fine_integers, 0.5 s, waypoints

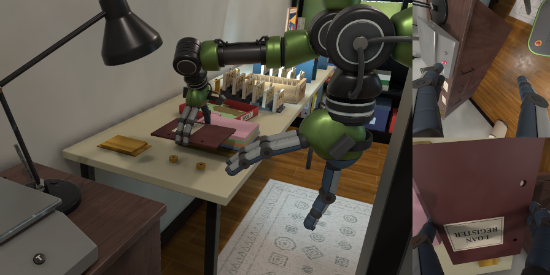R 397 -280 891, 3 9 -100, 36 93 9, 126, tips 0 -84 139, 12 84 140, -12 84 140. L 233 219 1014, 59 -1 -81, -81 0 -59, 126, tips 0 75 145, 12 -74 147, -12 -74 147. Base. Camera 306 674 1286, 6 -92 -39, -100 -8 3
39719,-27953,89125,5754,30726,1430,12610,0,-8394,13918,1152,8420,13964,-1152,8420,13959,23256,21889,101397,-18621,18658,-6192,12610,0,7516,14544,1151,-7409,14653,-1152,-7409,14653,0,0,0

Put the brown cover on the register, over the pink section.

33981,-38714,89779,5745,30682,1536,12610,0,-7294,14418,1151,7248,14455,-1151,7265,14444,23255,21905,101393,-18620,18655,-6180,12610,0,7520,14542,1152,-7410,14652,-1151,-7410,14652,-17,-2,-1
